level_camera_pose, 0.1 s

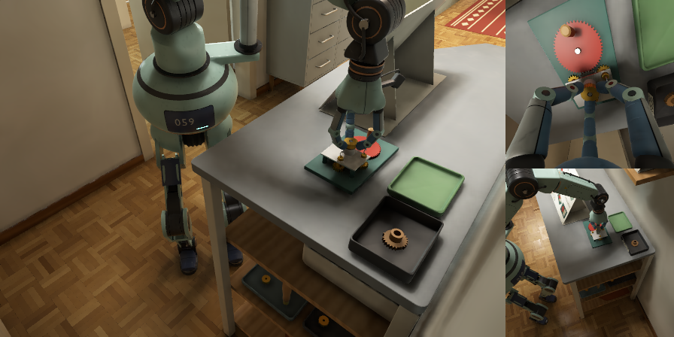R 198 441 599, 1 100 1, -6 1 -100, 22, tips 0 -19 146, 17 9 146, -16 9 146. Base. Camera 510, -1 65 76, 100 1 0
R550610400501600501494501400022t500500500i500500500m500500500 B500500500

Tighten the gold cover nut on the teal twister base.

R550610400501600501475501403006t500513493i482491490m515490492
